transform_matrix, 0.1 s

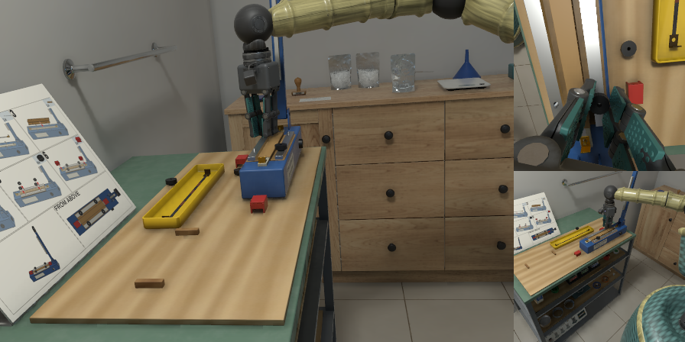R 840 -226 102, 0 0 -100, 99 -14 0, 21. Base. Camera 331 887 353, 42 -87 -28, -91 -41 -10
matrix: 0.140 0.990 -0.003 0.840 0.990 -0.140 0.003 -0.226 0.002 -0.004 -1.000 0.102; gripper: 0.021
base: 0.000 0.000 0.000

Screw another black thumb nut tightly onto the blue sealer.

matrix: 0.552 0.834 0.004 0.841 0.834 -0.552 -0.002 -0.227 0.000 0.004 -1.000 0.103; gripper: 0.013
